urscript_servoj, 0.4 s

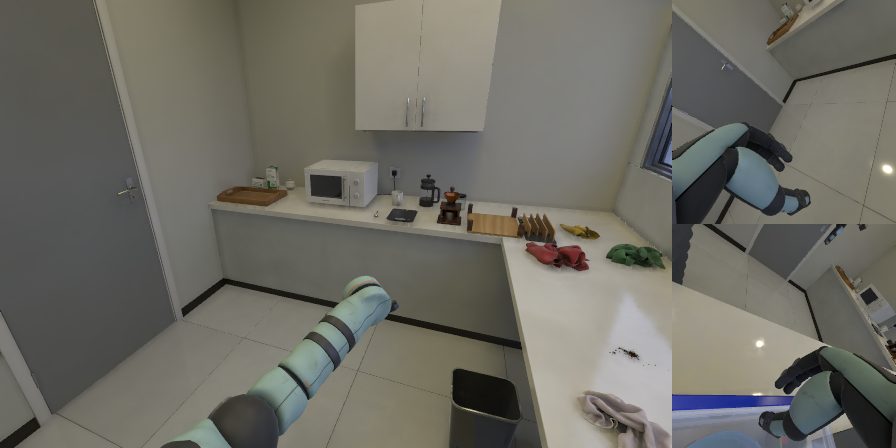R joints -7 75 -12 99 113 -58 -39, 343 -437 860, -5 -6 -100, 63 78 -8, 31, tips 13 18 104, 17 60 105, 4 64 105. L joints 60 14 -13 52 28 -115 114, 647 259 957, 2 1 -100, -46 -89 -2, 34, tips 13 -16 105, 18 -63 106, 3 -62 105. Torso joints 313. Base. Camera 112 33 1481, 86 36 -37, 38 -92 -2
servoj([-0.1135, 1.3006, -0.2041, 1.7288, 1.9785, -1.0092, -0.6805]) # right
rq_move(157) # right
set_thumb([0.013, 0.018, 0.104]) # right
set_index([0.017, 0.060, 0.105]) # right
set_middle([0.004, 0.064, 0.105]) # right
servoj([1.0420, 0.2510, -0.2317, 0.8995, 0.4841, -2.0022, 1.9854]) # left
rq_move(147) # left
set_thumb([0.013, -0.016, 0.105]) # left
set_index([0.018, -0.063, 0.106]) # left
set_middle([0.003, -0.062, 0.105]) # left
set_torso([0.313])
set_base([0.000, 0.000, 0.0000])

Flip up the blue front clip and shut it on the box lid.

servoj([-0.3561, 1.5106, 0.0014, 2.0183, 1.9937, -0.8954, -0.5155]) # right
rq_move(168) # right
set_thumb([0.013, 0.019, 0.104]) # right
set_index([0.018, 0.059, 0.105]) # right
set_middle([0.004, 0.060, 0.105]) # right
rq_move(146) # left
set_base([0.000, 0.000, 0.0003])
